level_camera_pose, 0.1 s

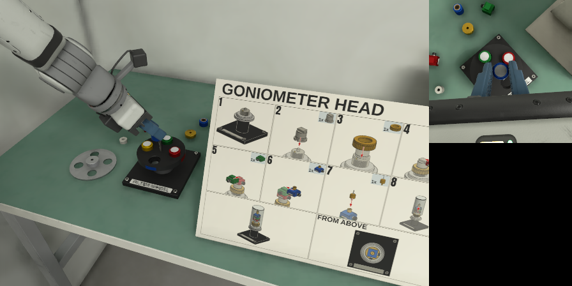R -122 394 525, 47 81 34, 59 0 -81, 24. Base. Camera 527, 0 63 77, 100 0 0
R469599381547581534559500419024 B500500500

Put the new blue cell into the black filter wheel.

R468605377548581534558500419000
